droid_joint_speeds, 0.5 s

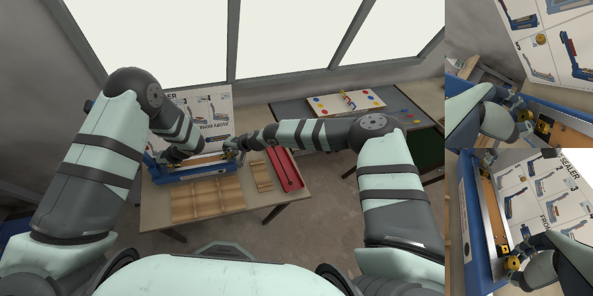R joints 93 19 54 90 20 9 -71, 520 -3 104, -1 1 -100, 64 77 0, 18, tips 12 25 104, 20 56 105, 5 55 105, -9 34 50. L joints 111 -7 17 103 51 -6 84, 455 240 105, 0 0 -100, -20 -98 0, 17, tips 14 -25 104, 20 -55 105, 5 -55 105, -8 -34 50. Torso joints 838. Base. Head 4 57. Camera 126 3 757, 54 4 -84, 7 -100 0

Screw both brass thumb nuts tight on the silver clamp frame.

[-0.26, -0.49, 0.50, -0.21, 1.53, 0.95, 2.22, 0.97, 0.000, 0.003, -0.002, 0.001, -0.004, -0.003, 0.000, -0.002, -0.001, 0.000, 0.003, -0.004, 0.16, 0.19, -0.45, 0.54, -1.01, 1.39, -1.77, 0.97, -0.003, 0.000, 0.001, 0.000, 0.000, 0.000, 0.000, 0.000, 0.000, 0.000, -0.002, -0.003, 0.004, 0.000, 0.000, 0.000, 0.00, 0.00]
